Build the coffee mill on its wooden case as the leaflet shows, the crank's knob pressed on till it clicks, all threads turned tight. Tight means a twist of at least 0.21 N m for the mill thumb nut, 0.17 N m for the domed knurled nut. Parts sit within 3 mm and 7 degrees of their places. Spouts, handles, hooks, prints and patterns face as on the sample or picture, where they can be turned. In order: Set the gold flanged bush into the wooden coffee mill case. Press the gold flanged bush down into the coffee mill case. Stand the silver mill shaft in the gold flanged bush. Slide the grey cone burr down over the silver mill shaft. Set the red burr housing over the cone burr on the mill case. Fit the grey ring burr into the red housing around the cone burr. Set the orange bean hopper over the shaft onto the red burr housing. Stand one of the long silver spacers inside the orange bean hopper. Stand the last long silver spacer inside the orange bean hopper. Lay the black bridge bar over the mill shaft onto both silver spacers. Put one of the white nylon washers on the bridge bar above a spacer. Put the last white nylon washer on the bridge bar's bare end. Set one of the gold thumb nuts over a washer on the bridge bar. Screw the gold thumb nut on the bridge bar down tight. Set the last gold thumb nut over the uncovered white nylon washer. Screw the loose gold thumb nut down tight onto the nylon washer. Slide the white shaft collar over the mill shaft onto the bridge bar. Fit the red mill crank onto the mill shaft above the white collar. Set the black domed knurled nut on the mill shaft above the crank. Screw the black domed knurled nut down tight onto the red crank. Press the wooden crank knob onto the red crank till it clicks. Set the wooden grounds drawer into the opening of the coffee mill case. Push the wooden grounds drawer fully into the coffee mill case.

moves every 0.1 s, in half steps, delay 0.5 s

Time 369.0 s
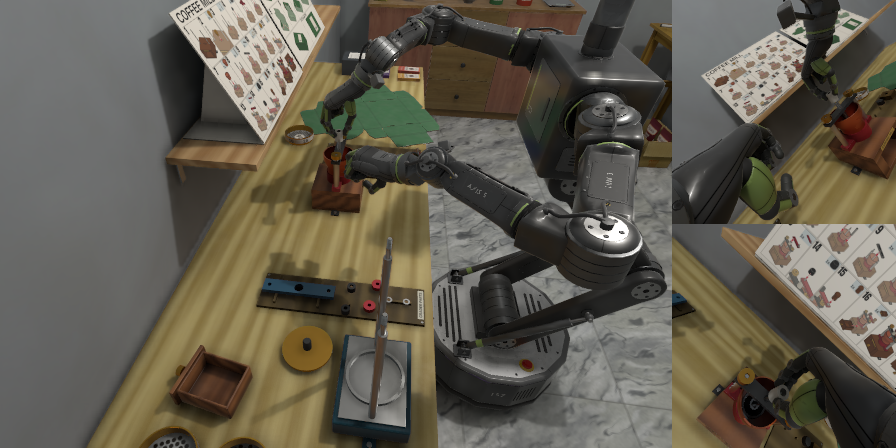C541 R503632497500600499400500497013t514532624i523559625m506561625r490543556l478542551e572583564 L513632442459586529570550449013t517473606i518434608m506456574r490460566l478461560e595599354

R503508503t501512497i499493498m500494498
Rt500504499i500498499m500498499
Rt500499500i500501500m500501500
Rt500497500i499503500m500503500
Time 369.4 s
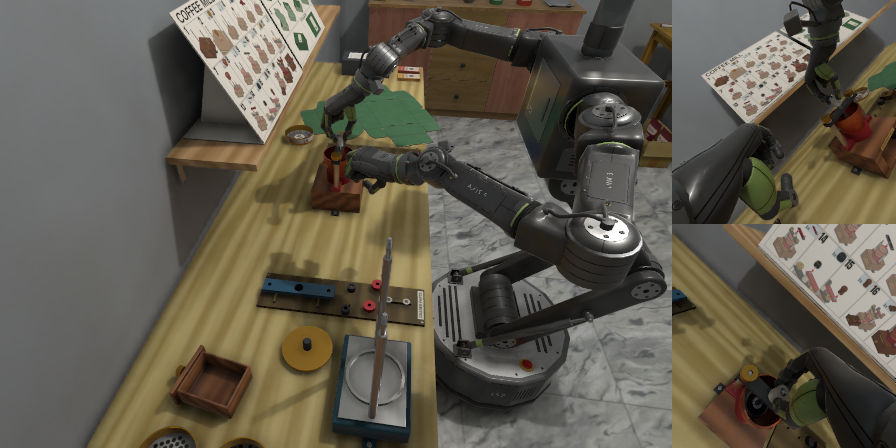C541 R503637497500600499400500497013t514532624i523559625m506561625r490543556l478542551e572585564 L513632442459587529570550449013t517473606i518434608m506456574r490460566l478461560e595599354

Rt500495500i499505500m500505500
R502498501t500493500i500509500m500507500r500498503l500498504
Rt501496500m500505500r500497504l500499503
Ri501503500m500502500r500498507l501498506
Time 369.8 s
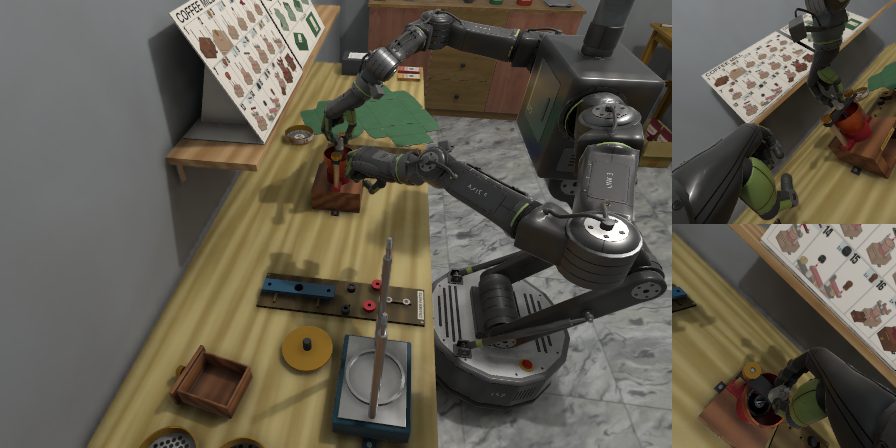C541 R504639497500600499400500497013t514532624i524559625m506561625r490543556l478542551e572587564 L513632442459586529570550449013t517473606i518434608m506456574r490460566l478461560e595599354

Rl501500503
Rr500500504l500500503
Rl500500502
Rr500500502
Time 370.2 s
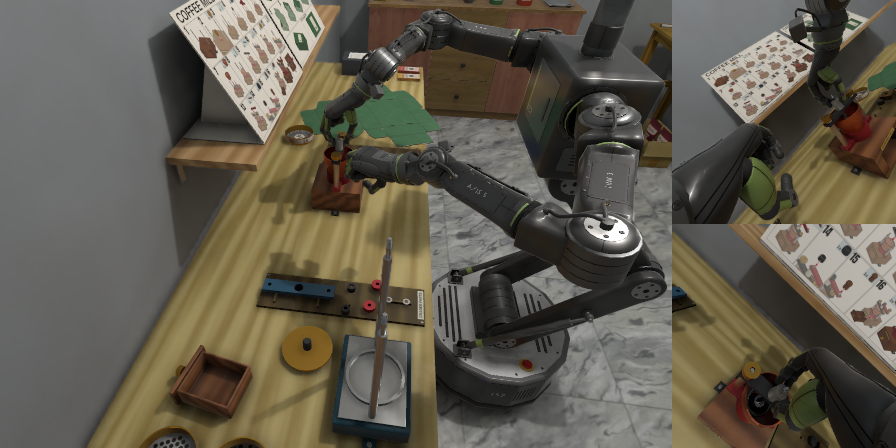C541 R504639498500600499400500497025t514526624i523566625m506567625r490542557l478541552e572587564 L513632442459586529570550449013t517473606i518434608m506456574r490460566l478461560e595599354

hold
R501494503l501500501
R501474503e501484498
R504450501t500498500i500502500m500502500e501470496
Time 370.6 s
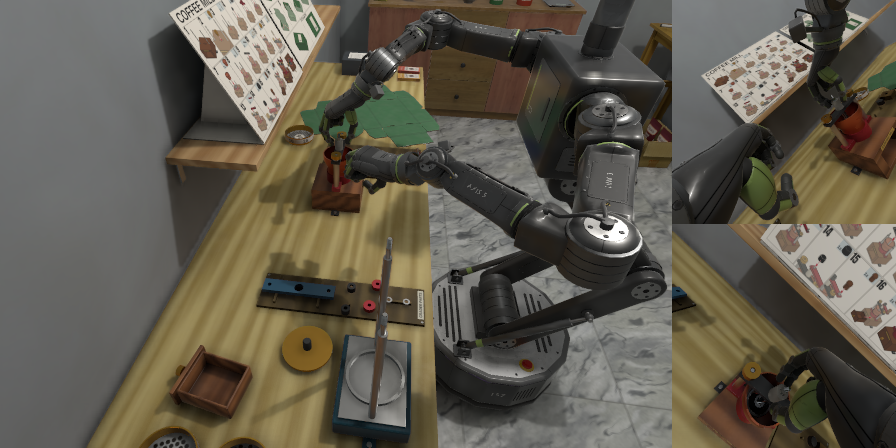C541 R503639497500600499400500497029t515525624i524569625m506569625r490540564l478540557e572587564 L513632442459586529570550449013t517473606i518434608m506456574r490460566l478461560e595599354

R512428507l500499501e506462502
R524424515500502500500i500502500m500502500e513462516
R548468533500508500500e522480538
R570524547500512500500e528508557
R580554555500512500500e532520563
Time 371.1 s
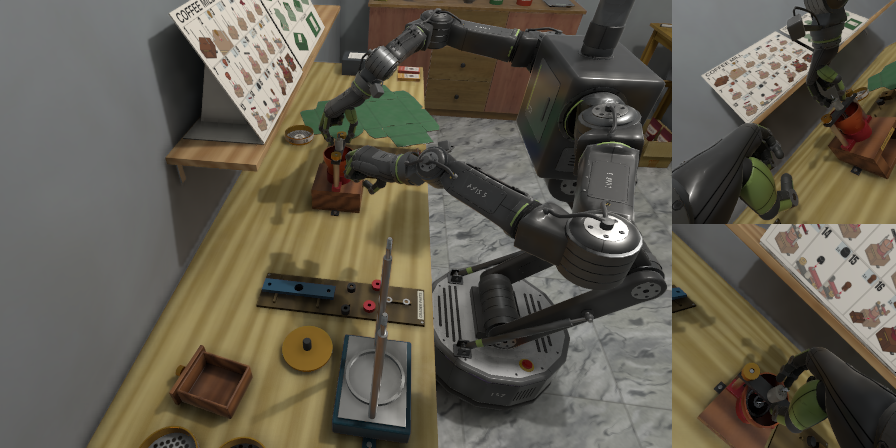C541 R503637498500600499400500497029t515525624i524569625m506569625r490540566l479540559e572585564 L513632442459587529570550449013t517473606i518434608m506456574r490460566l478461560e595599354

R581558553500512500500e534522559
R579560551500512500500e534524553
R577558550500512500500
R579558551501512498500
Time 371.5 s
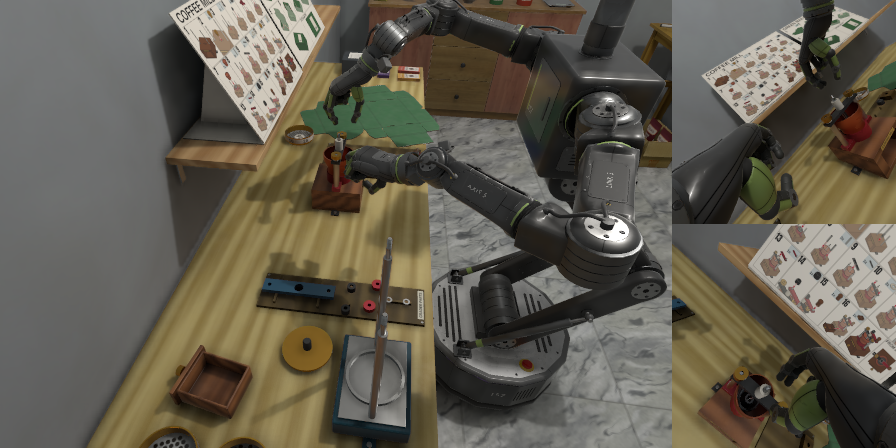C541 R509625501500600499400500499033t515523624i524571625m507571625r490540566l479539560e575578568 L513632442459586529570550449013t517473606i518434608m506456574r490460566l478461560e595599354

R579560551501512498500
R579560553500512500500
R577558552500512500500
R579560551503512499500e546528536
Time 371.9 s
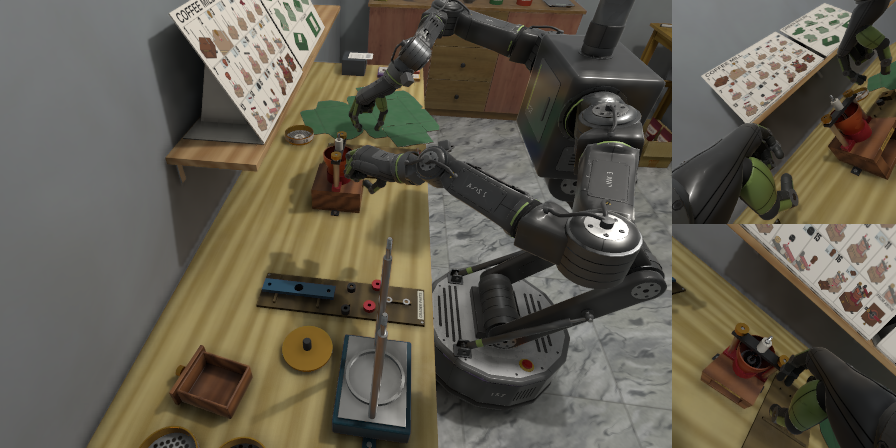C541 R526638512499600499400499509033t515523624i524571625m507571625r490540566l478539560e583583582 L513632442459586529570550449013t517473606i518434608m506456574r490460566l478461560e595599354

R577560550503512499500
R574558549500512500500
R565556543500510500500
R543552529
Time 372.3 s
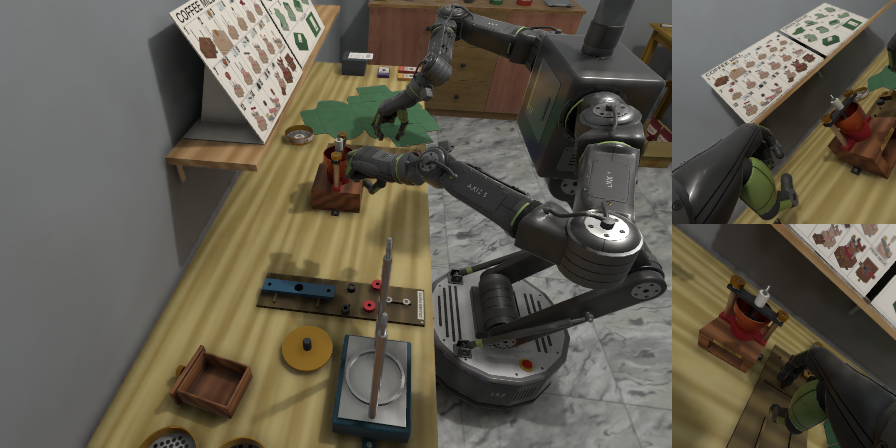C541 R543651523499600499402500518033t515523624i524571625m507571625r490540566l478539560e592590593 L513632442459586529570550449013t517473606i518434608m506456574r490460566l478461560e595599354

R519542511501502498500
R508524503
hold
R500498500
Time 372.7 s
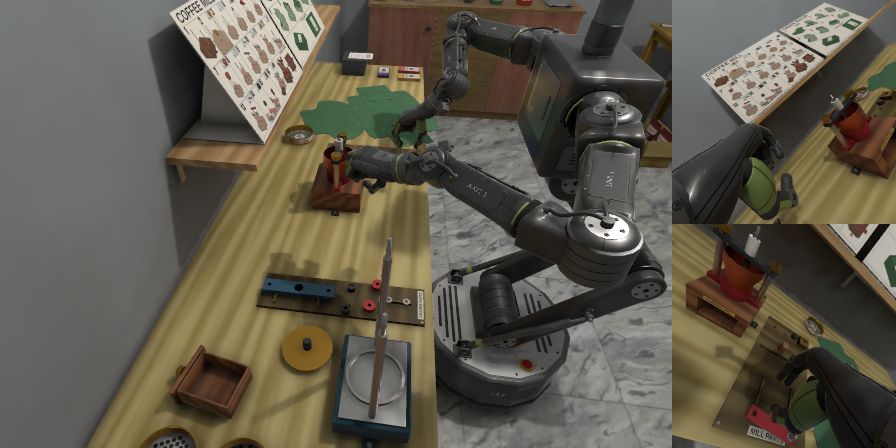C541 R560664535499600499404500527033t515523624i524571625m507571625r490540566l478539560e603598601 L513632442459586529570550449013t517473606i518434608m506456574r490460566l478461560e595599354

hold
hold
hold
R500498500
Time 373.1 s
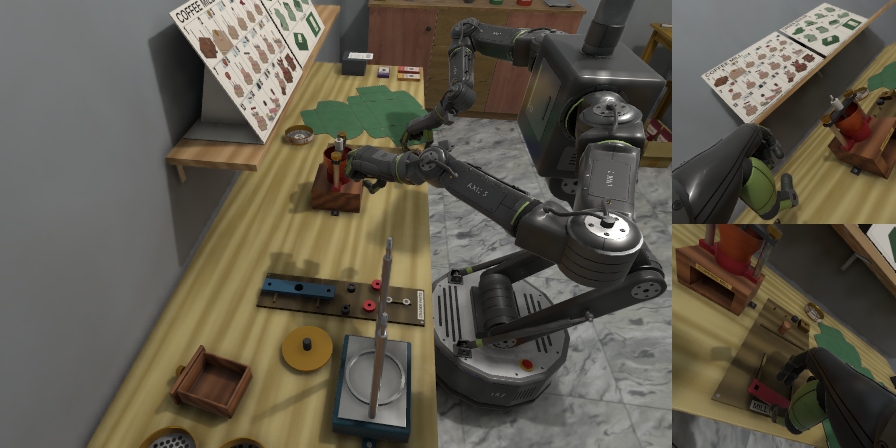C541 R566674538500600499404500529033t515523624i524571625m507571625r490540566l478539560e608603604 L513632442459587529570550449013t517473606i518434608m506456574r490460566l478461560e595599354

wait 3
R501516498
R501530496e487514489
R503534497e487514489
R503528499
R502516501
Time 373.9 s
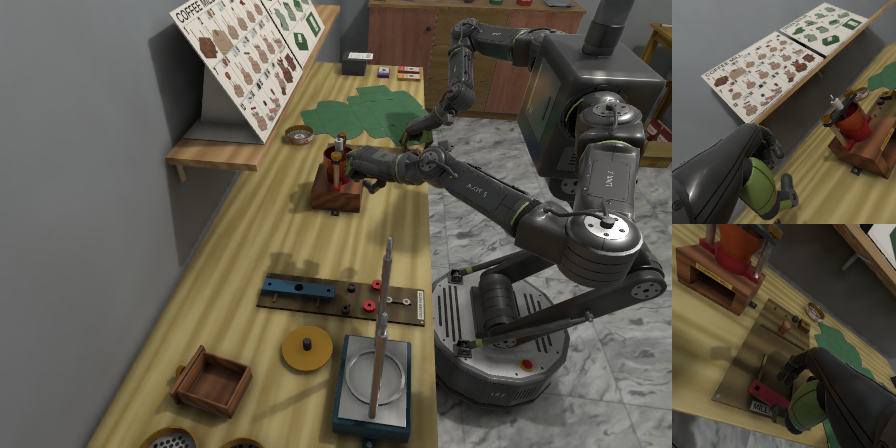C541 R565674538500600499404500529033t515523624i524571625m507571625r490540566l478539560e608603603 L513632442459587529570550449013t517473606i518434608m506456574r490460566l478461560e595599354

hold
hold
Rt500504500i500495500m500495500
hold
